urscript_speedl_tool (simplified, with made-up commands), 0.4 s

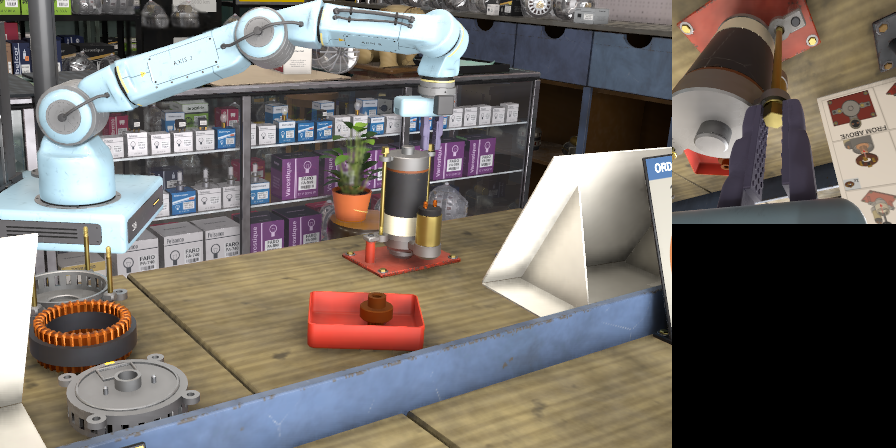R 193 303 1535, 0 100 -1, 95 0 32, 12. Base. Camera 527, 1 29 96, 100 -3 0

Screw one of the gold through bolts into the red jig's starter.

speedl(in_tool([-0.011, -0.004, 0.000, 0.01, 0.00, 2.01]), a=5)
rq_move(255)
set_base([0.000, 0.000, 0.000])
